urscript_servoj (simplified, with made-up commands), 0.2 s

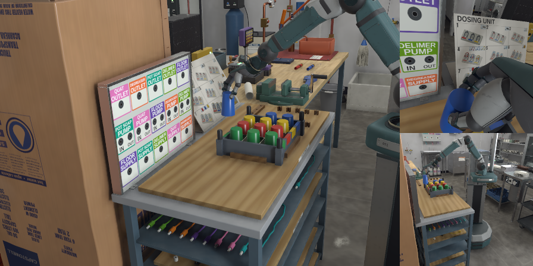R joints 81 29 99 7 42, 199 -642 221, 44 -19 -88, -39 -92 0, 40, tips 15 18 124, 24 72 125, 6 73 126. Torso joints 704. Base. Camera 1341 450 689, -62 -69 -37, -73 68 -5
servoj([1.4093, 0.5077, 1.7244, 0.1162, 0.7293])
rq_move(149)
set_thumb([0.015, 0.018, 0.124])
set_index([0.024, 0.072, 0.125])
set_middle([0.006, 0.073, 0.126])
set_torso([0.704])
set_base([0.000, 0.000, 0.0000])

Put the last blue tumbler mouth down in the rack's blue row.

servoj([1.4949, 0.4651, 1.7950, 0.0928, 0.7252])
rq_move(189)
set_thumb([0.014, 0.029, 0.122])
set_index([0.024, 0.067, 0.125])
set_middle([0.006, 0.067, 0.124])
set_base([0.000, 0.000, -0.0003])
